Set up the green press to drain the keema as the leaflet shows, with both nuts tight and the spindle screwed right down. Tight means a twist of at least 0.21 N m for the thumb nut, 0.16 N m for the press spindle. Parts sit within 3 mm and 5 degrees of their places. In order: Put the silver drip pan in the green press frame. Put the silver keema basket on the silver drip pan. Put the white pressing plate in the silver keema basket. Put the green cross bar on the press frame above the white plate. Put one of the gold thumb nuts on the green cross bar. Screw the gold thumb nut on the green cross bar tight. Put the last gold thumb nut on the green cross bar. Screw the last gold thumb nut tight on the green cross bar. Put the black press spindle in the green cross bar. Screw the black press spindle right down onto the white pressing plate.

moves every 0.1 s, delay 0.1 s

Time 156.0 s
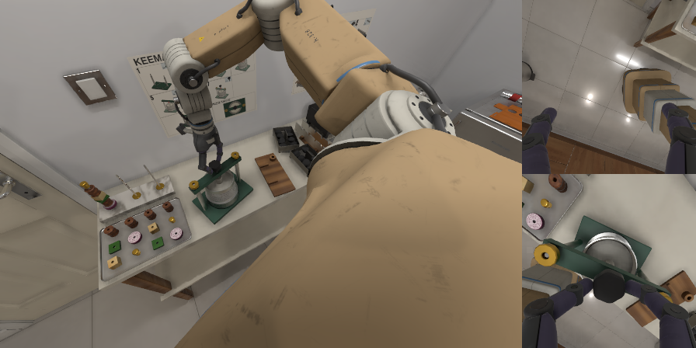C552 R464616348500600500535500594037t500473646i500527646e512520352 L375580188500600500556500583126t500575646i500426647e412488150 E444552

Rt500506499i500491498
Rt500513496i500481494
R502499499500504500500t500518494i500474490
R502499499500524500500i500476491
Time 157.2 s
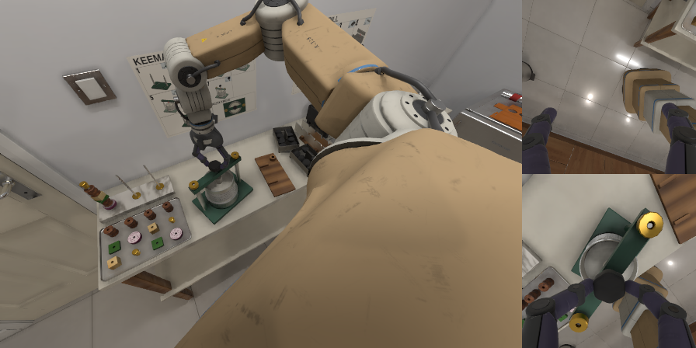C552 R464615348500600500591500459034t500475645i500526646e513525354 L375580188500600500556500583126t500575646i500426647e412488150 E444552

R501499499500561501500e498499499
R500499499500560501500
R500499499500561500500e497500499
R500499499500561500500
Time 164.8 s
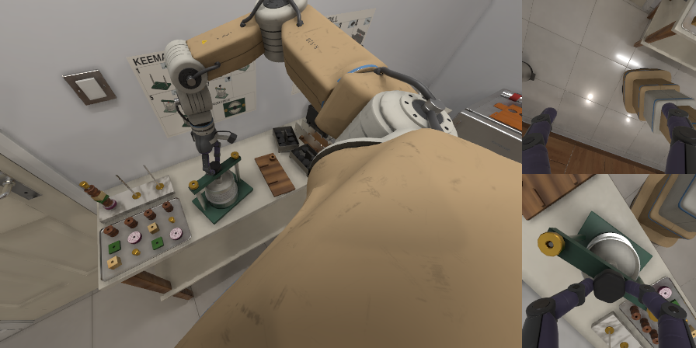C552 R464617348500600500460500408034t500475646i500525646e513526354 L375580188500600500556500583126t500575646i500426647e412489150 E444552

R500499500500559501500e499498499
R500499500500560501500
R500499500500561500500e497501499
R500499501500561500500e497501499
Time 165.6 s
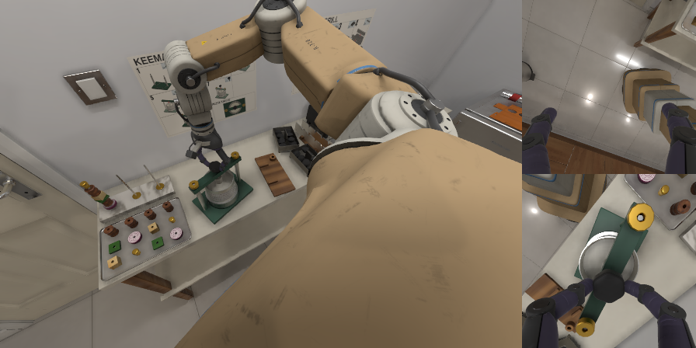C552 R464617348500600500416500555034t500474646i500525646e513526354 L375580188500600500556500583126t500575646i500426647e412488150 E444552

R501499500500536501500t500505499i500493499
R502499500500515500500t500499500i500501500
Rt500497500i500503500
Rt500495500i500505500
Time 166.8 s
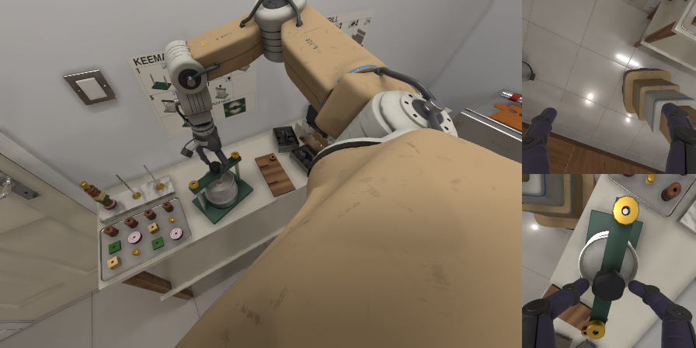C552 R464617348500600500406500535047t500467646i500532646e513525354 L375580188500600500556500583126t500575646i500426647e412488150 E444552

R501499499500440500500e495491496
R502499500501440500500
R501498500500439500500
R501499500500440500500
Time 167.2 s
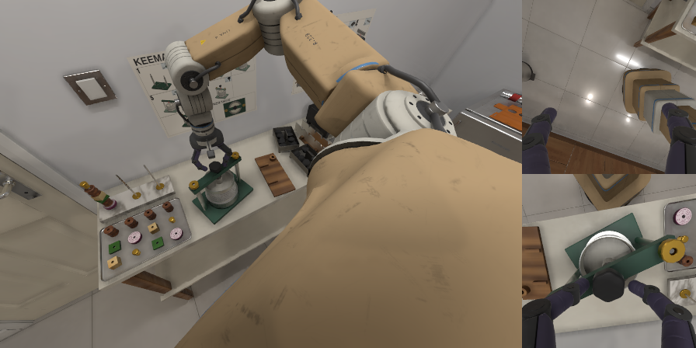C552 R464617348500600500414500449047t500467646i500532646e513522353 L375580188500600500556500583126t500575646i500426647e412488150 E444552

R501499500500441500500
R502499499500441500500e498503500
R502498499501440500500
R502499499501440500500e498504500
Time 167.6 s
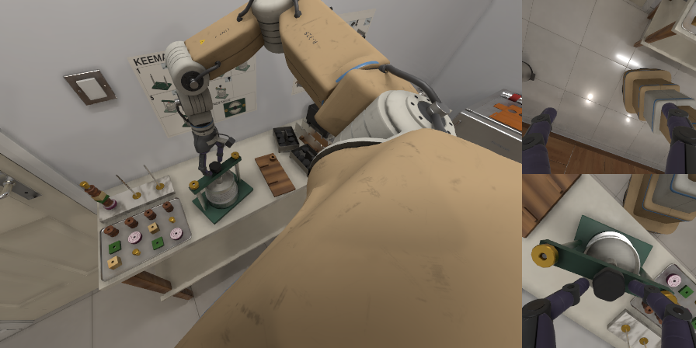C552 R464617348500600500483500401048t500467646i500532646e512521353 L375580188500600500556500583126t500575646i500426647e412489150 E444552

R501499499500441500500
R501499500500441500500
R501498500500440500500e497501499
R501498499500439500500
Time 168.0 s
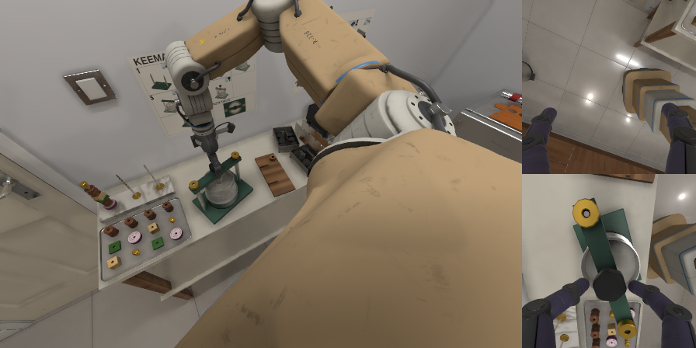C552 R464617348500600500564500423048t500467646i500532646e512521352 L375580188500600500556500583126t500575646i500426647e412488150 E444552

R501499500500439500500e498504500
R501499500500440500500
R502499499500440500500e499502500
R502498499500441500500
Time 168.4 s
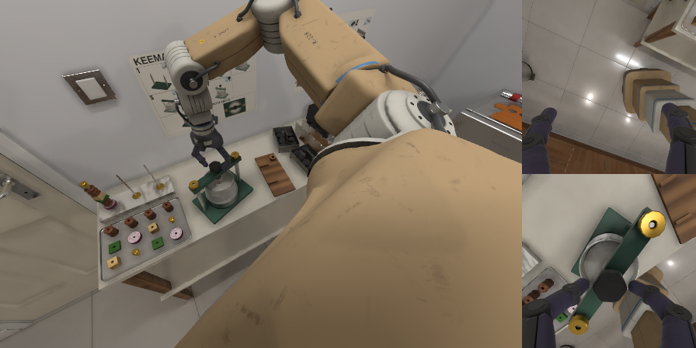C552 R464616348500600500600500500048t500467646i500532646e512521352 L375580188500600500556500583126t500575646i500426647e412488150 E444552

R502499499500440500500
R501499500500441501500e499502500
R501499500500441501500
R501499500500445500500e498503500
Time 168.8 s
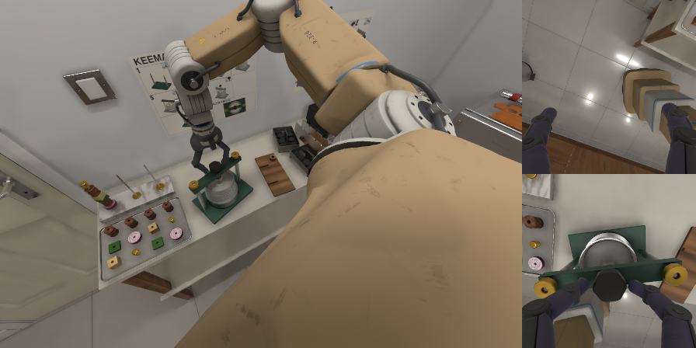C552 R464617348500600500556500583048t500467646i500532646e512521352 L375580188500600500556500583126t500575646i500426647e412488150 E444552

R501498499501464500500
hold
R502499500500498500500
hold
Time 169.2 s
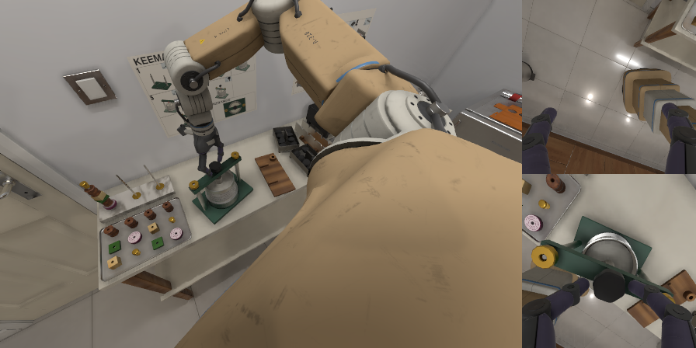C552 R464617348500600500537500593048t500467646i500532646e512521353 L375580188500600500556500583126t500575646i500426647e412488150 E444552

hold
R501499499500492500500t500501500i500499500
R501499499500485500500t500506499i500492499
R501499499500488500500t500505500i500495500
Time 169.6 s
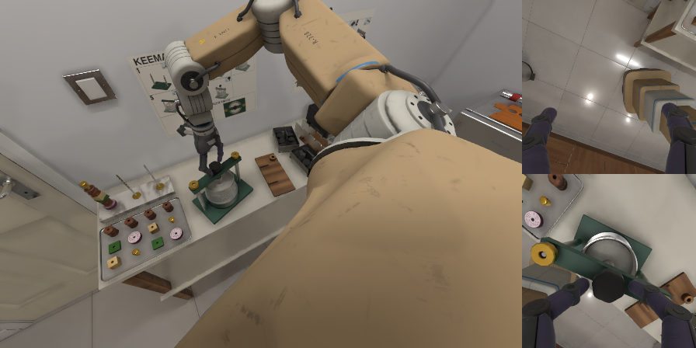C552 R464617348500600500527500596044t500469646i500530646e512521352 L375580188500600500556500583126t500575646i500426647e412488150 E444552

Rt500505500i500495500
Rt500504500i500501500
Rt500506498i500491498
Rt500516495i500475492
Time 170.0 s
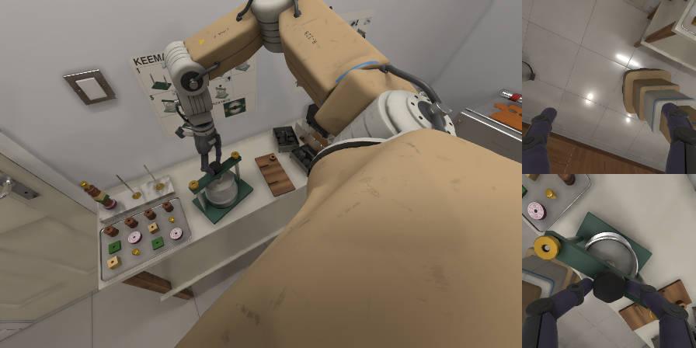C552 R464617348500600500523500597037t500473646i500527646e512521352 L375580188500600500556500583126t500575646i500426647e412488150 E444552

Rt500525490i500462483
Rt500527489i500461481
R501499499500503500500t500528488i500461481
R501499499500522501500
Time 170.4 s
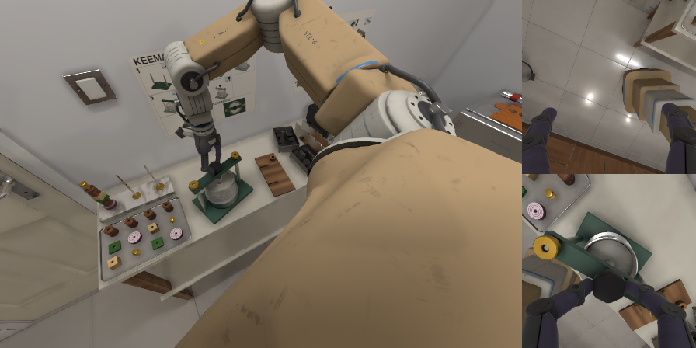C552 R464617348500600500525500597033t500475645i500525646e512521352 L375580188500600500556500583126t500575646i500426647e412488150 E444552

R501499499500542501500
R501499500500553500500
R501499500500554500500
R501499499500555500500
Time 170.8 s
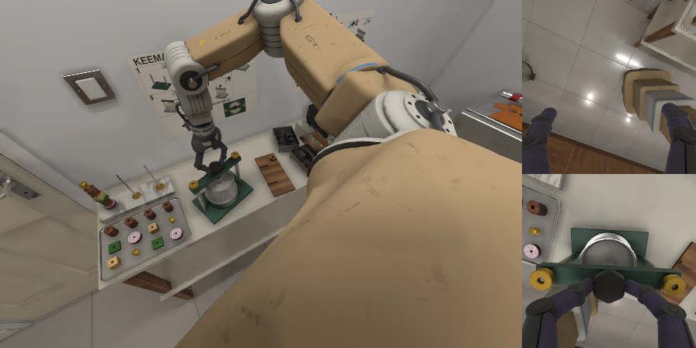C552 R464617348500600500581500559033t500475645i500525646e513524353 L375580188500600500556500583126t500575646i500426647e412488150 E444552

R501499499500554501500
R501499499500554501500e499503500
R501499499500556500500e498498499
R501499499500555500500
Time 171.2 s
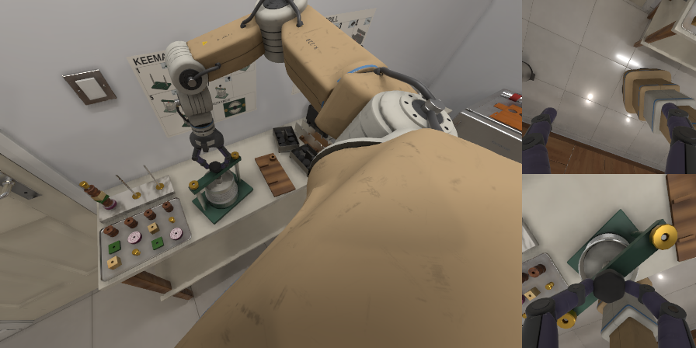C552 R464617348500600500599500483033t500475645i500525646e513525354 L375580188500600500556500583126t500575646i500426647e412488150 E444552

R501499499500554500500e499501500
R501499499500555501500
R501499499500555501500e499502500
R501499499500555500500e496498498
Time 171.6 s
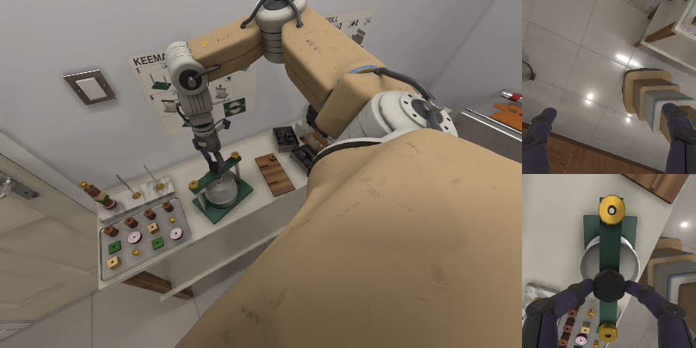C552 R464617348500600500556500417033t500475645i500525646e514527354 L375580188500600500556500583126t500575646i500426647e412488150 E444552

R500499499500554500500
R500499499500555500500e499502500
R501499499500555501500e498500499
R501499500500555500500
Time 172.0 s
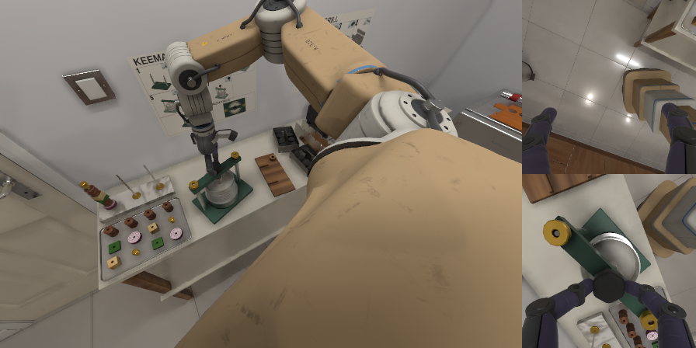C552 R464617347500600500481500402033t500475645i500525646e513526354 L375580188500600500556500583126t500575646i500426647e412488150 E444552

R500499500500553500500e497501499
R500499500500544500500e496499498
R501498500501536500500
R501498500501530500500e498499499
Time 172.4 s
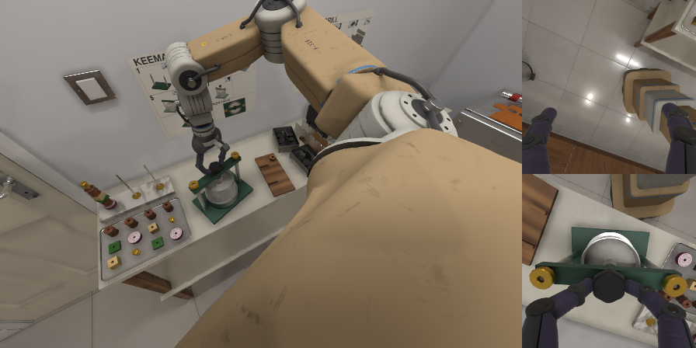C552 R464617348500600500425500433033t500475645i500525646e513526354 L375580188500600500556500583126t500575646i500426647e412489150 E444552

R501499500500529501500
R501498500500529501500
R501498500500527500500e497501499
R500498500500517500500
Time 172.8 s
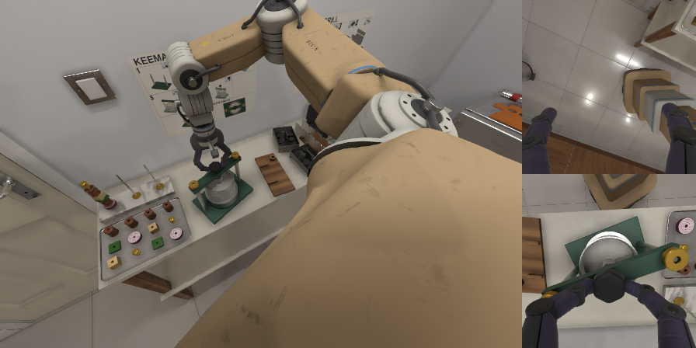C552 R464617347500600500405500468033t500475645i500525646e513527354 L375580188500600500556500583126t500575646i500426647e412488150 E444552

R500498500500507500500
hold
hold
Rt500521492i500469487
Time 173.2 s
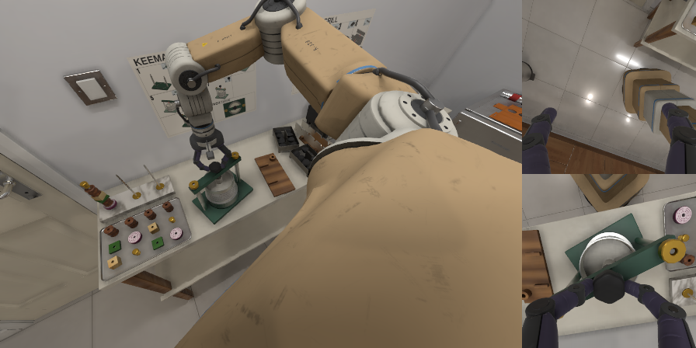C552 R464617347500600500404500473033t500475645i500525646e513527354 L375580188500600500556500583126t500575646i500426647e411489150 E444552

Rt500507498i500489497
Rt500499500i500501500
Rt500497500i500503500
Rt500496500i500505500
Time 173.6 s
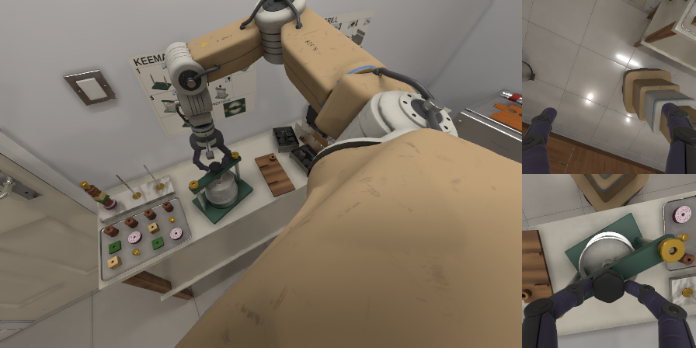C552 R464617348500600500404500474038t500472646i500527646e513527354 L375580188500600500556500583126t500575646i500426647e412489150 E444552

R502499500
hold
Ri500502500
R501497499t500499500
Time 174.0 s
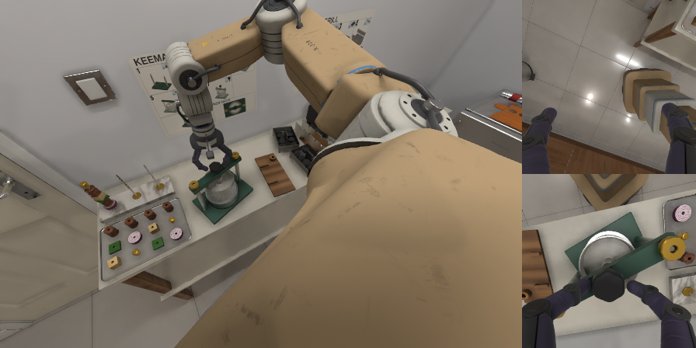C552 R464617348500600500403500474044t500469646i500530646e514527354 L375580188500600500556500583126t500575646i500426647e412489150 E444552

R501492499i500502500
R502483499t500498500e500486497
R506471497e504477496
R510460493t500497500i500503500e509470495
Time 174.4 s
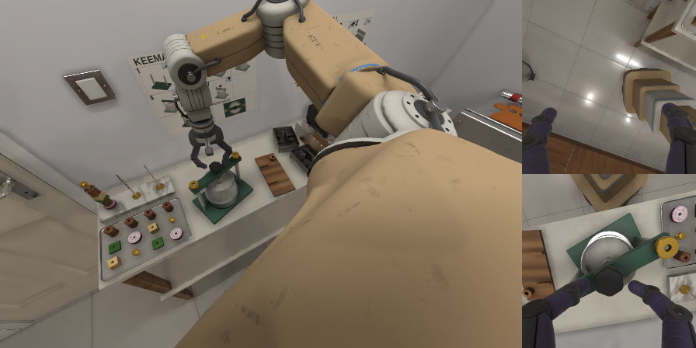C552 R465610347499600500403499474048t500467646i500532646e515521353 L375580188500600500556500583126t500575646i500426647e412488150 E444552

R518459486e515467495
R525461480t500496501i500505501e520468495
R529465478e522473495
R528469479t500497500i500503500e521475493
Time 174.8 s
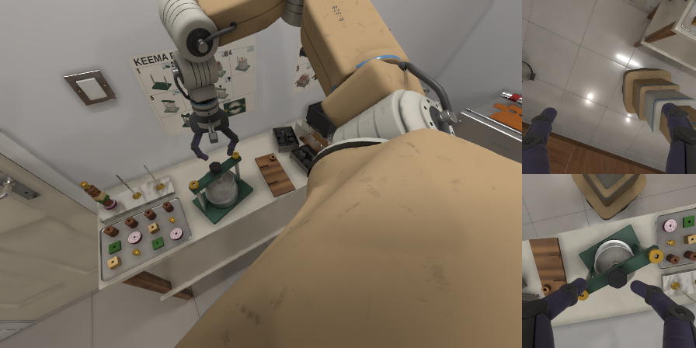C552 R473595340499600501404499474056t500463646i500536647e524508352 L375580188500600500556500583126t500575646i500426647e412489150 E444552

R522475483i500502500e517480493
R515483489
R508491495
R503496498
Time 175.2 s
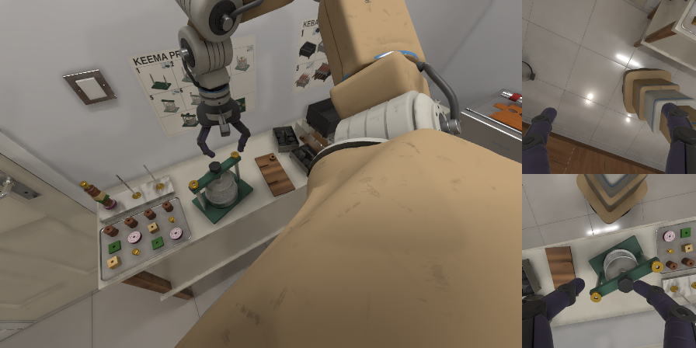C552 R480587335499600500404499474059t500462646i500538647e530502350 L375580188500600500556500583126t500575646i500426647e412488151 E444552

hold
hold
hold
hold
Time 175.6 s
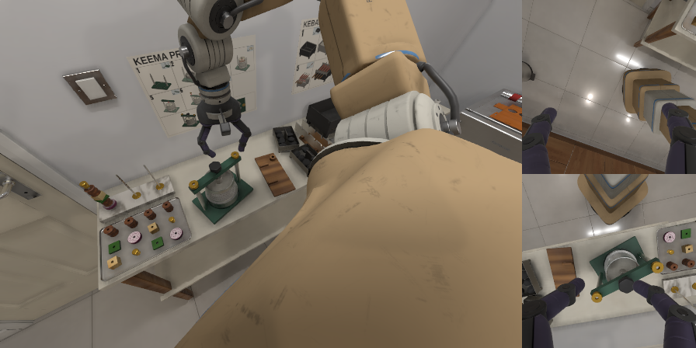C552 R480587335500600500404500474059t500462646i500538647e530502350 L375580188500600500556500583126t500575646i500426647e412488150 E444552

hold
hold
hold
hold
